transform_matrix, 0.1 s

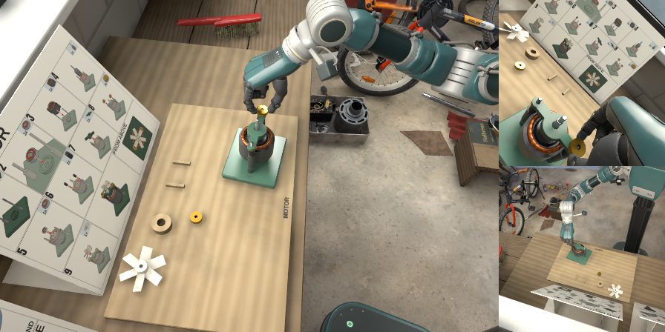R 526 -241 136, 0 1 -100, 89 45 0, 10, tips 16 30 124, 15 64 125, 7 45 70, -10 42 61, -22 41 56. Camera 365 280 721, 19 -53 -83, -93 -37 3
matrix: -0.454 0.891 -0.005 0.526 0.891 0.454 0.013 -0.241 0.014 0.002 -1.000 0.136; gripper: 0.010; thumb: 0.016 0.030 0.124; index: 0.015 0.064 0.125; middle: 0.007 0.045 0.070; ring: -0.010 0.042 0.061; little: -0.022 0.041 0.056

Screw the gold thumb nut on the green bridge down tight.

matrix: -0.454 0.891 -0.006 0.526 0.891 0.454 0.013 -0.241 0.014 0.001 -1.000 0.137; gripper: 0.017; thumb: 0.014 0.025 0.124; index: 0.015 0.069 0.125; middle: 0.007 0.045 0.069; little: -0.022 0.041 0.055
